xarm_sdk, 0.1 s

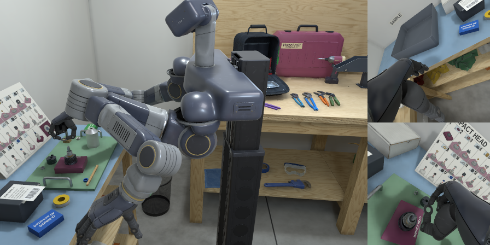R 565 -170 129, 1 10 -99, 100 -9 1, 10, tips 17 29 107, 18 64 108, 7 45 63, -10 43 56, -22 41 51. L 296 407 183, 0 0 -100, -100 0 0, 96, tips 15 12 123, 21 -106 124, 4 -106 125, -13 -107 122, -28 -104 102. Base. Camera 180 924 699, -8 -90 -42, -100 9 1
right.set_servo_cartesian([564.8, -169.7, 129.3, 179.7, -6.0, 84.6])
right.set_gripper_position(93)
right.move_thumb(17.2, 29.2, 106.6)
right.move_index(18.2, 63.9, 108.0)
right.move_middle(6.7, 45.4, 62.6)
right.move_ring(-10.3, 42.9, 55.8)
right.move_little(-21.8, 41.3, 50.9)
left.set_servo_cartesian([295.7, 406.9, 182.5, 179.9, 0.1, -90.0])
left.set_gripper_position(850)
left.move_thumb(15.1, 12.0, 123.1)
left.move_index(21.1, -105.7, 124.2)
left.move_middle(4.0, -106.2, 125.3)
left.move_ring(-12.5, -106.9, 121.5)
left.move_little(-28.1, -104.4, 102.2)
base.move(0.0, 0.0, 0.0)

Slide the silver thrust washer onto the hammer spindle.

right.set_servo_cartesian([549.5, -152.3, 124.7, 180.1, -6.0, 84.7])
right.set_gripper_position(0)
right.move_thumb(17.7, 33.2, 104.4)
right.move_index(19.0, 58.3, 105.7)
right.move_middle(6.7, 44.6, 63.2)
right.move_ring(-10.1, 42.3, 55.9)
right.move_little(-21.4, 41.3, 50.9)
left.set_servo_cartesian([295.7, 406.7, 182.7, 179.9, 0.1, -90.0])
